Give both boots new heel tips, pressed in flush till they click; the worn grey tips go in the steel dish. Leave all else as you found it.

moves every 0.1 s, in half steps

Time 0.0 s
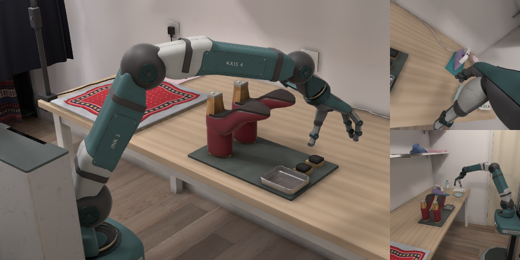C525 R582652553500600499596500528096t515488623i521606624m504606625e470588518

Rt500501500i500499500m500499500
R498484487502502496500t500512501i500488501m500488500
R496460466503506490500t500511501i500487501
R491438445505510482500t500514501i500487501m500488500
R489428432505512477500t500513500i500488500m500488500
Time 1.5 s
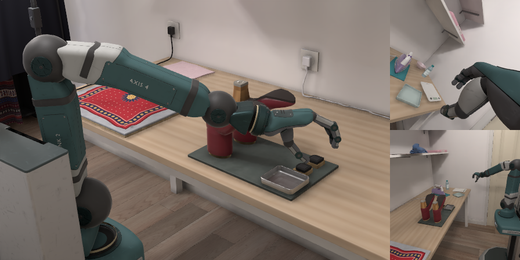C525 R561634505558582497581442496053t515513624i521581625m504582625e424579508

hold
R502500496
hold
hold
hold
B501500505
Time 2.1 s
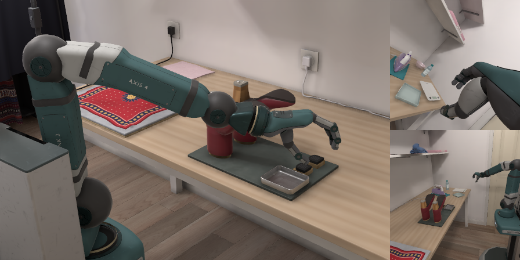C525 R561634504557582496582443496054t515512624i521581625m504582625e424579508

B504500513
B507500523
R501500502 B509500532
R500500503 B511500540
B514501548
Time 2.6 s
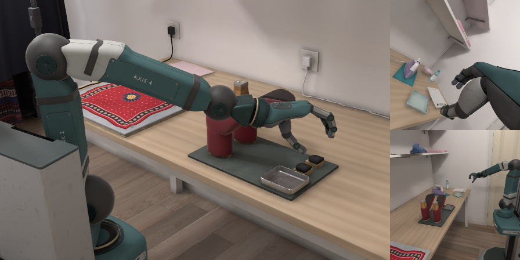C525 R562634520557582502582443503054t515512624i521581625m504582625e425579511

B517501555
B518501561
B519501566
B521501572
R500500503 B523502577
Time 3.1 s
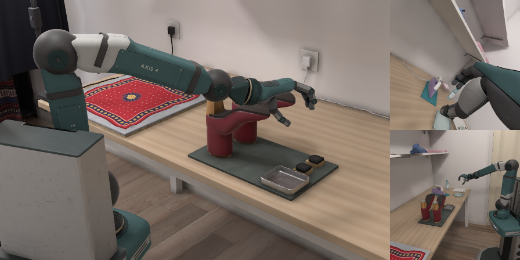C525 R558634559555582515579443522054t515512624i521581625m504582625e426579520

B524502581
B524502582
B524502582
B525502584
B525502583
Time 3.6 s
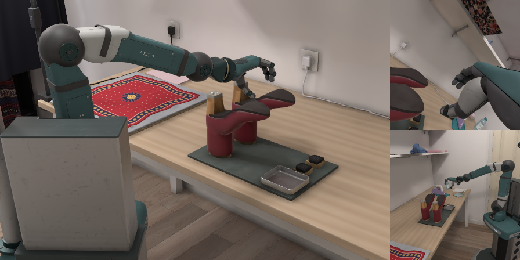C525 R539634609548582531568443545054t515512624i521581625m504582625e426579531

B524502581
B523502579
B522502576
B521502571
B520501565
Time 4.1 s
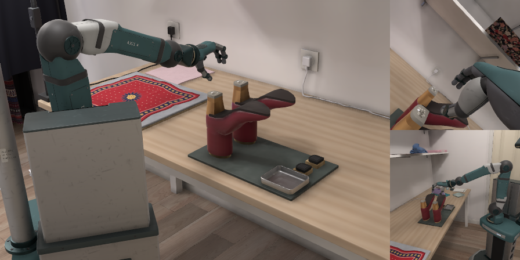C525 R508634648537582544553443563054t515512624i521581625m504582625e422579540

R500500500 B518501559
B516501554
B513501547
B511501538
R502500499 B509501530
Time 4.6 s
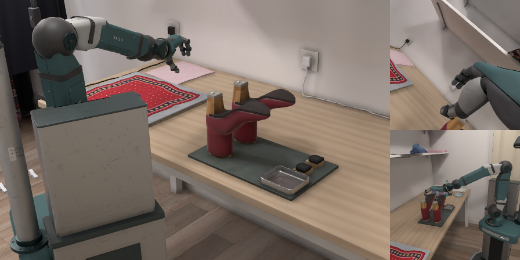C525 R482634668528582550540443571054t515512624i521581625m504582625e418579546

B506501521
B503501512
R502498499
hold
R500500500
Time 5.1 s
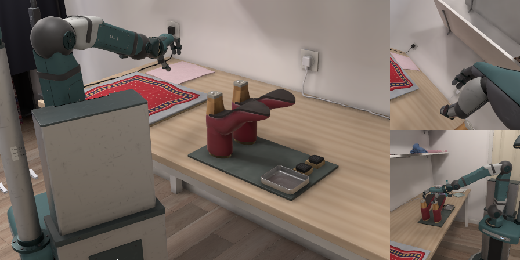C525 R477634671527582551537443573054t515512624i521581625m504582625e417579547

hold
hold
R522506487491506504500 B500500500
R546512472481512508500
R561518462475514513500
R566518458473516514500
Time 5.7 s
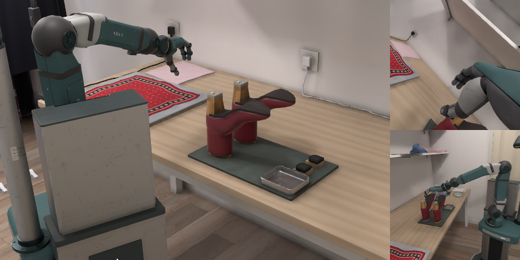C525 R486637665524590537547456577054t515512624i521581625m504582625e417579549

R569518456473516514500
R573518454473516514500
R575520454473516517500
R575520454474516518500
R574520455474516518500
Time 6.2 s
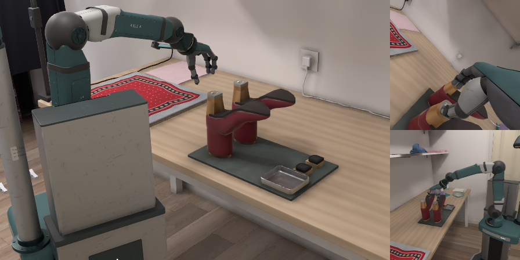C525 R504643653513599511563483576054t515512624i521581625m504582625e423579557

R571518455477516519500
R563516461482512515500
R549512468485510510500
R528506480492504506500
R511502492
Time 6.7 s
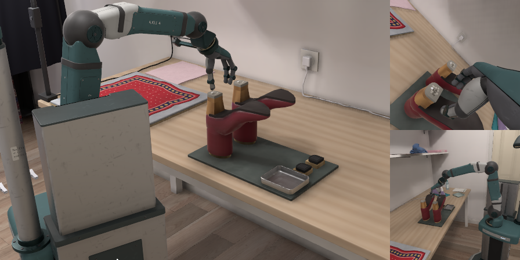C525 R515646645503600497570500571054t515512624i521581625m504582625e431580564

hold
hold
hold
hold
R488512514501500502500
R477526526505500504500
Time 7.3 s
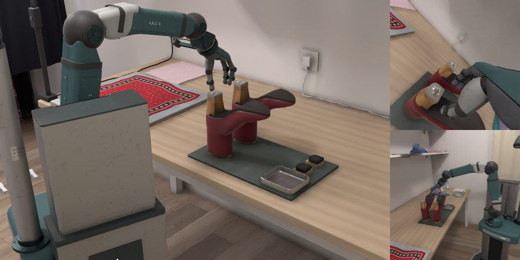C525 R514648647502600498570500571054t515512624i521581625m504582625e431580565

R476536529
R481538521502498503500
R489532512
R495524506
R497514502
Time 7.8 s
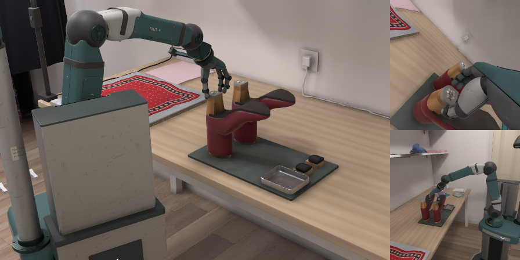C525 R510656650500600499569500572054t515512624i521581625m504582625e433580567

hold
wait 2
Rt500506500i500495500m500496500
hold
Rt500506500i500495500m500495500
Rt500505500i500495500m500496500
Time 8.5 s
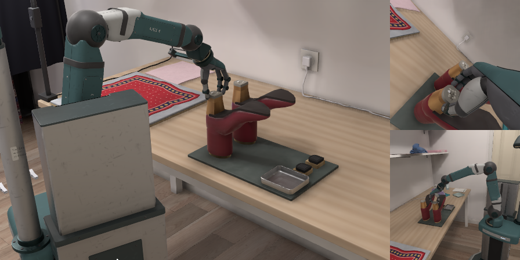C525 R510656651500600499569500572044t515518624i521576625m504578625e433580567

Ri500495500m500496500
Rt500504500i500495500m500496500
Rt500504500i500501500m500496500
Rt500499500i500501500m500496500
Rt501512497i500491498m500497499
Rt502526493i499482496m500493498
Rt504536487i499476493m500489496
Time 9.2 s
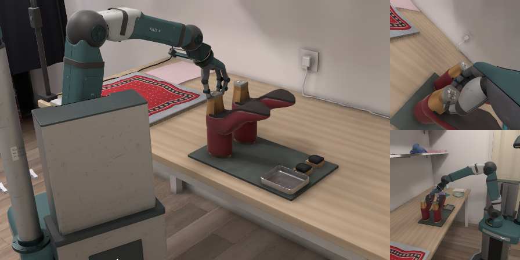C525 R510656651500600499569500572034t515523624i521572625m504573625e433580567

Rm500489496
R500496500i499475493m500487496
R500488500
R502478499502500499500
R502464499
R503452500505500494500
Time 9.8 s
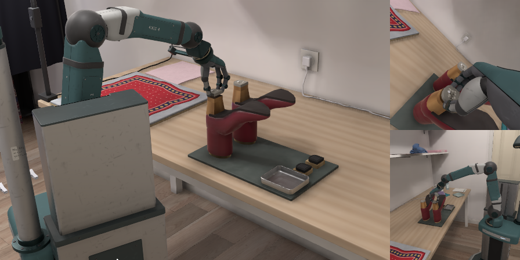C525 R510652651501600500569500572033t515523624i520572626m503572625e432580566

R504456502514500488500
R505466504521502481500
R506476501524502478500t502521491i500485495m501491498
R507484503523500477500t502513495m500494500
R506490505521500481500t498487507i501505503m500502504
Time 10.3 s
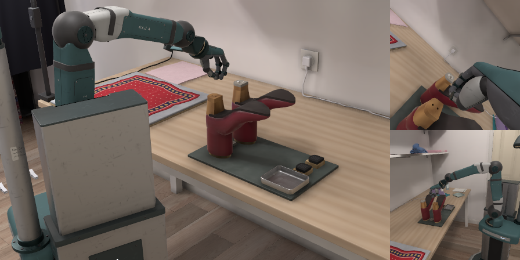C525 R512644652517597517568476569000t516548617i520556623m504557621e426579560

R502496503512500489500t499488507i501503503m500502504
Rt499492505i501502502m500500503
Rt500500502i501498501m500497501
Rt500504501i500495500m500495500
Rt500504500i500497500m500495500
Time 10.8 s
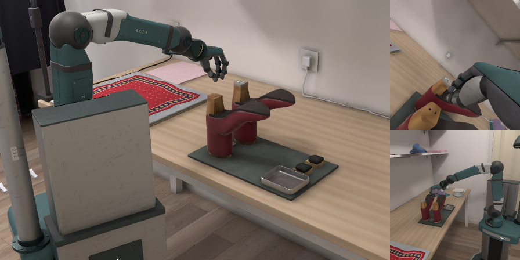C525 R513643653522595522567469568002t515540624i521557626m504557625e424579559

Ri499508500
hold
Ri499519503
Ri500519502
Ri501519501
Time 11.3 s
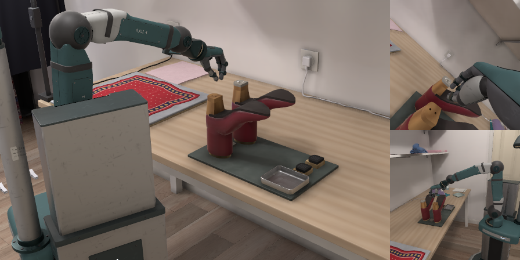C525 R513643653522595522567469568006t515542624i520574628m504553625e425579559

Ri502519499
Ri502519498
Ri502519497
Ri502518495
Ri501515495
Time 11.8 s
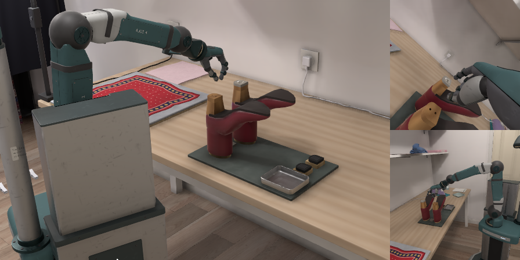C525 R513643653522595522567469568021t515542624i523603625m504553625e425579559

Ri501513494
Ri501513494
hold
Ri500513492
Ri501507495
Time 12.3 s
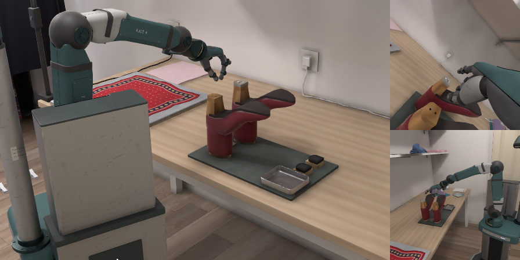C525 R513643653522595522567469568031t515542624i524623616m504553625e425579559

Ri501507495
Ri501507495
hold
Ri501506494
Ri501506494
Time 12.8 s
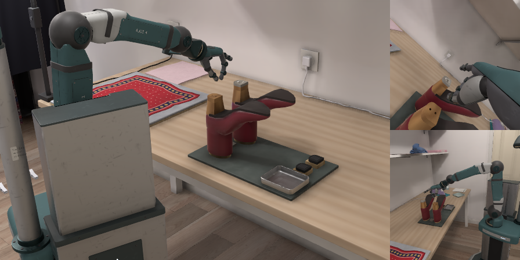C525 R513643653522595522567469568035t515542624i526632609m504553625e425579559

Ri501507493
Ri501509490
hold
hold
R495496513502506513500
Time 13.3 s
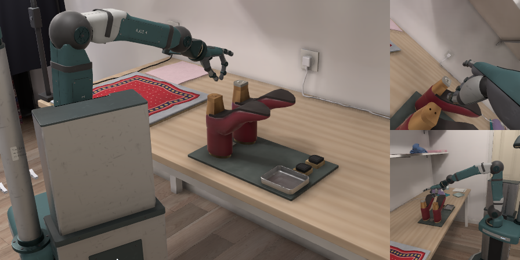C525 R513643653522595522567469568041t515542624i527643597m504553625e425579559

R490492527505514528500
R489492532506518533500
R489492532506518533500
R487492534503518532500
R487494534503520532500
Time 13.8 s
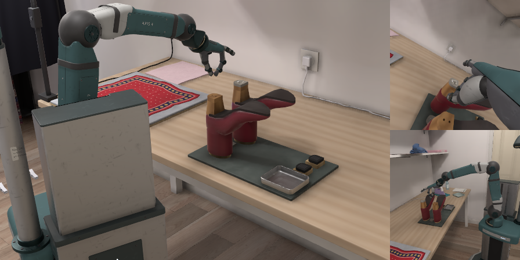C525 R509641661498597524582488556041t515542624i527643597m504553625e430580565

R487494534502522530500
R486494532502522530500
R486496532501522529500
R487500531501524529500
R489504530500524527500
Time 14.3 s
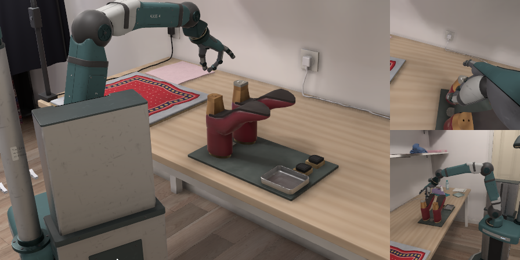C525 R505640669477593528592512537041t515542624i527643597m504553625e435582572

R488506528497524527500
R488508528497526527500
R490510527496528525500
R488514525496528525500
R489516522495528523500
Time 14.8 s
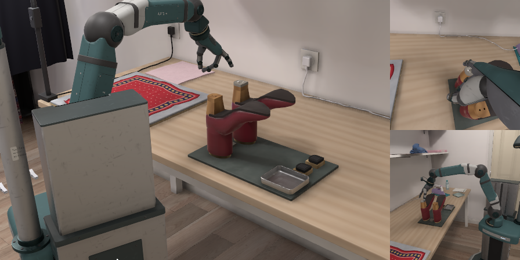C525 R501642676462587533593535513041t515542624i527643597m504553625e441585581

R489520522493528522500
R491522521493530522500
R491524521492530520500
R489526520491530519500
R490530517491530519500
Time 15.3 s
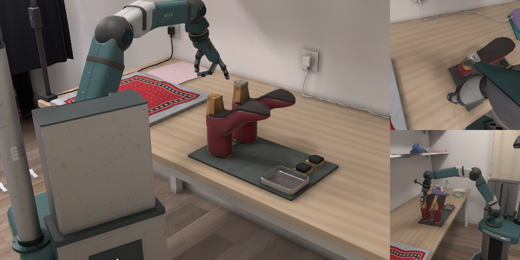C525 R498648682456581538584553485041t515542624i527643597m504553625e445590590

R492532516490532517500
R492534516489532515500
R492536516489532515500
R493538515488532514500
R496542512486532512500
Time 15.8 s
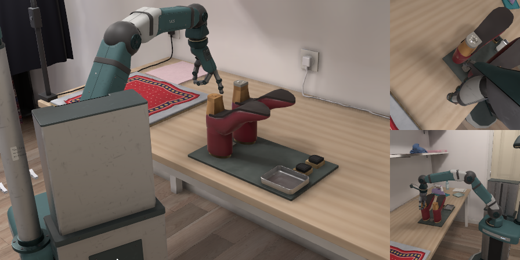C525 R496657686457579543567560457041t515542624i527643597m504553625e449596598

R500548510486532512500
R502558506487532509500
R510574498489530508500
R522586489490528507500
R529586482493520505500
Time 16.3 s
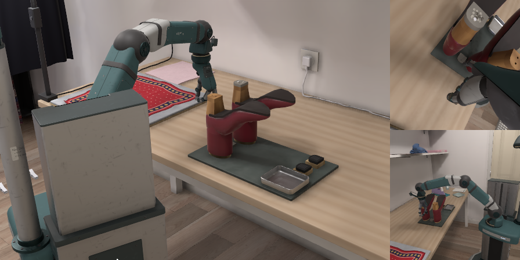C525 R499675687463581546546559433041t515542624i527643597m504553625e454604606

R531578478498512501500
R524558478500506500500
R517540486500504500500
R510520493
R503506498
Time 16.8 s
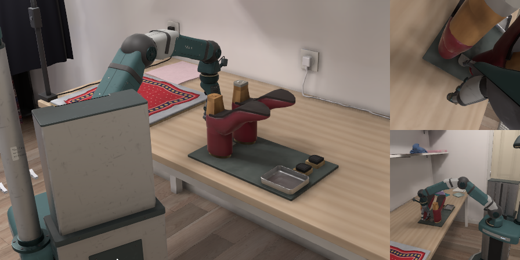C525 R505689683465581547541558430041t515542624i527643597m504553625e458606606

hold
hold
R508508494500502500500
R516516488500504500500
R521520488500504500500
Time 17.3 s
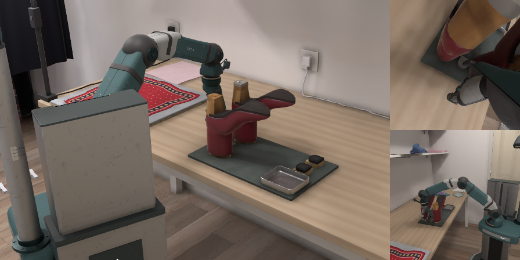C525 R507691681466581548540558429041t515542624i527643597m504553625e459607606

R516518491500504500500
R510516493
R504514495
R502512499
R500510500
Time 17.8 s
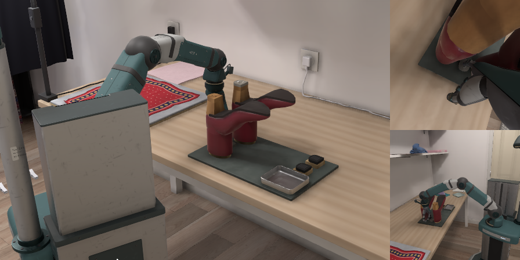C525 R509695680467581548539558429041t515542624i527643597m504553625e460608606

R500508500
R500506500
R497502502
R493500505
R489500508500498500500
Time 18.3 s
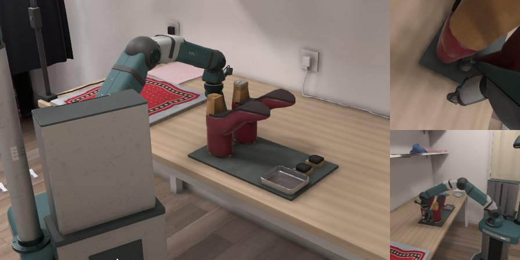C525 R508696681467581548539558429041t515542624i527643597m504553625e460608607

R485500510500496500500
R479500515500494500500
R471500518500494500500
R468500520500492500500i499498503
R468500520500492500500i499497505
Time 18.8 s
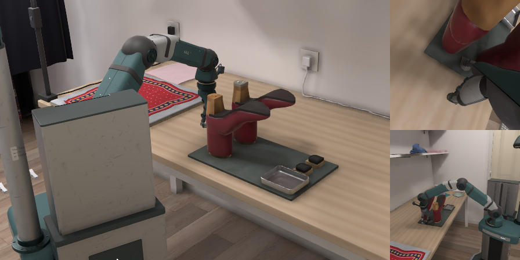C525 R501696685464581546543558431041t515542624i527643597m504553625e458608609

R469500519500494500500i499496506
R472500515500494500500i499497503
R475500513500494500500i499499501
R479502512i500505493
R483504510500496500500i500505493
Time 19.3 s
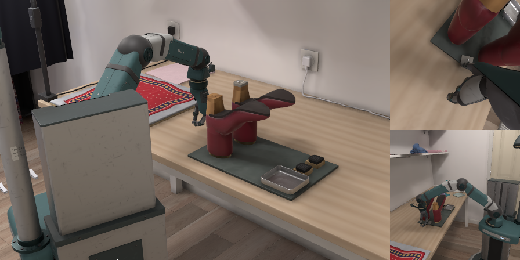C525 R494696689462581544546558433040t515542624i526642599m504553625e455608610

R484504509i500505493
R484506509500496500500i500505493
R484506509i501505493
R486504508502498499500i501505493
R487502506502498499500i501505493
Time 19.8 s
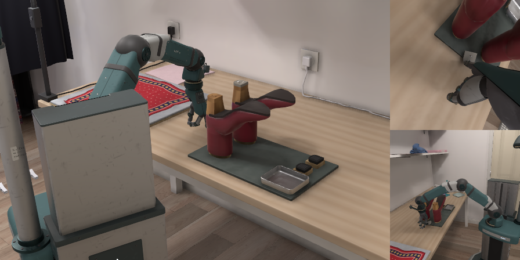C525 R490697691461581543548559435042t515542624i527646594m504553625e453608612

R487504506500496500500i500501498
R487508509i500499501
R483506510500496500500i500496505
R480502509500496500500i500496504
R475500510500494500500
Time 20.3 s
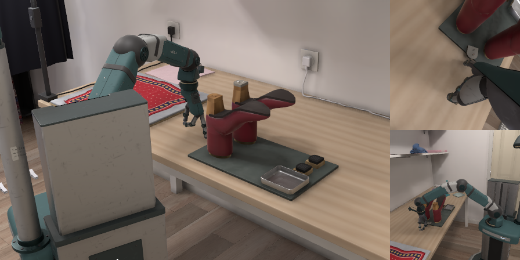C525 R485699693459581542550558436041t515542624i527644596m504553625e451609613

R474500511500494500500i500499501
R475500510500496500500
R481498508500496500500
R489500505
hold
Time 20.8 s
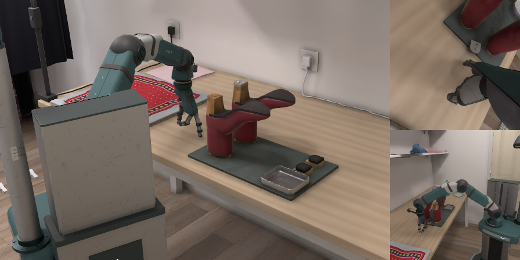C525 R480699695457581540553558438041t515542624i527643596m504553625e449609614

hold
hold
R506490491500502500500
R512480482500504500500
R523476467500506500500
R534480459500510500500
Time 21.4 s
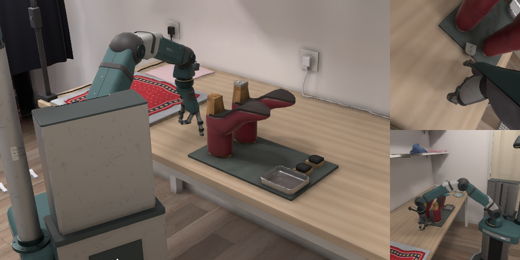C525 R483696692458581541551558437041t515542624i527643596m504553625e449606611

R544486459500512500500
R548496464500512500500
R542506476500508500500
R530510486500506500500
R518510497
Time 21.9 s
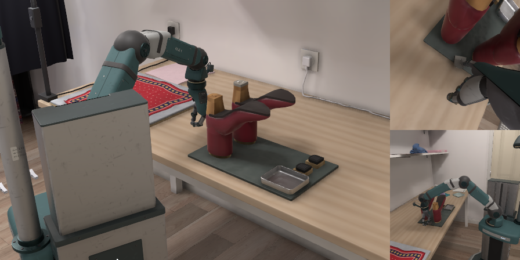C525 R494695684462581545545559433041t515542624i527643596m504553625e453604607

R510508503
R503506508
R501502509
R498500511
R496500512500498500500
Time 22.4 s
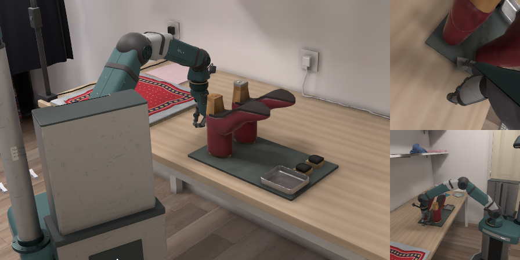C525 R495696686463581545545559433041t515542624i527643596m504553625e454606608

R493500515
R494500516500498500500i500500501
R494502516500496500500i500499502
R494504516
R494504516500498500500i501497503
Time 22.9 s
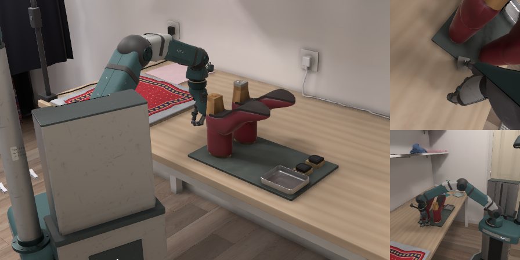C525 R493696690461581544547558434041t515542624i526644597m504553625e454608611

R493506515500498500500i501499501
R493506515500496500500i502500499
R495506513i502501497
R496506515502498499500i502501497
R496506515502498499500i503499500
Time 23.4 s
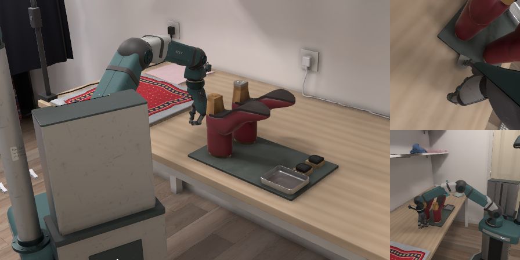C525 R492698693460581543548558434041t515542624i527644595m504553625e454611614

R495506513500496500500i502499502
R496506515i501495507
R494506519502496499500i500495507
R492504520502496499500i499495507
R491500521500496500500i498499502
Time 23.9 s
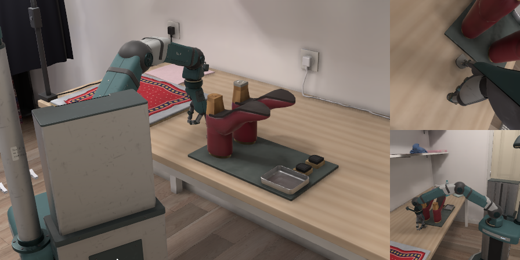C525 R490699698459581542550559436040t515542624i528642599m504553625e454614616

R491500521500496500500i497501500
R493500522i497502498
R494500516500498500500i498503496
R497500510i501505493
Ri504505493
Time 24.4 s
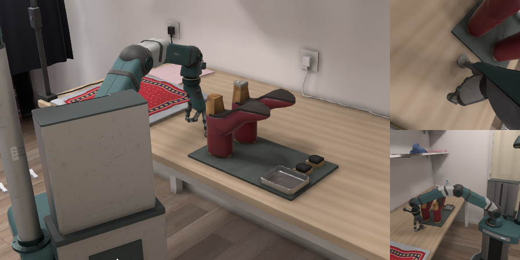C525 R488699702458581541551558437042t515542624i524644596m504553625e453618619

Ri503504495
Ri501500499
Ri500497503
R500498500i500496505
R500480500
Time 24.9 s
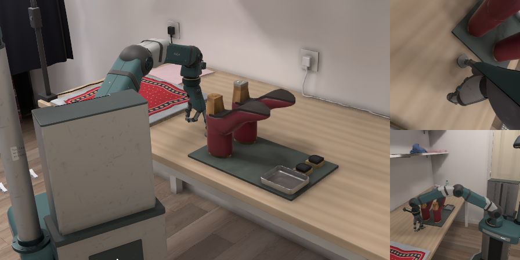C525 R488698702458581541551558437042t515542624i527645595m504553625e453618619

R500460500502498499500
R503450498506488498500
R507454495509476496500
R510468493511470495500
R510480493511468495500
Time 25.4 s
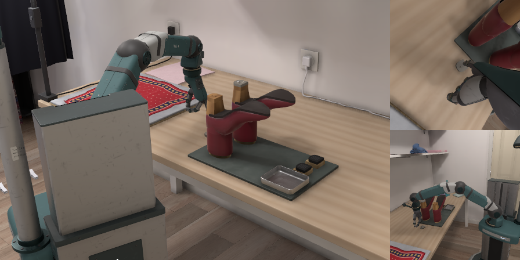C525 R489688702454580540561560449041t515542624i527644597m504553625e452612615

R510488493511466492500
R510492493511466492500
R510492493510466490500
R510494493510466490500
R510496493509466489500
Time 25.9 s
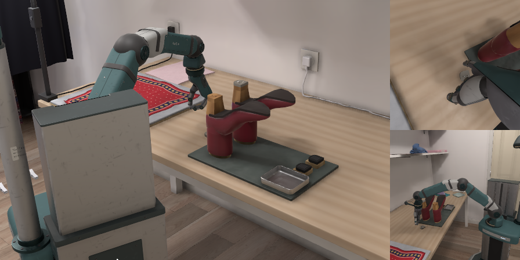C525 R491686700449580532578558477041t515542624i527644597m504553625e452607611

R509498491509466489500
R509500491508466487500
R511502492508468487500
R511502492507468485500
R510504490507468485500
